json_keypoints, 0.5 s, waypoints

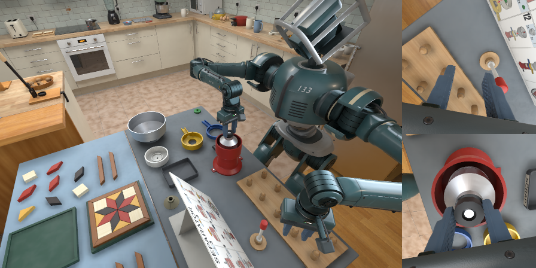R 330 -89 212, 0 0 -100, 99 10 0, 37. L 420 360 202, 1 -1 -100, 71 -71 1, 38. Base. Camera 751 469 779, -35 -69 -64, -88 47 -4
{"right": {"points": [329.7, -88.8, 331.6, 301.3, -91.9, 211.7, 357.9, -86.2, 211.6]}, "left": {"points": [418.3, 360.7, 322.5, 440.2, 339.4, 202.9, 399.4, 380.2, 202.1]}, "base": [0.0, 0.0, 0.000]}

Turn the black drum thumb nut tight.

{"right": {"points": [329.6, -88.7, 331.5, 318.0, -68.7, 211.3, 343.7, -109.1, 211.6]}, "left": {"points": [418.3, 361.0, 322.4, 440.2, 339.7, 202.8, 399.4, 380.5, 202.0]}}
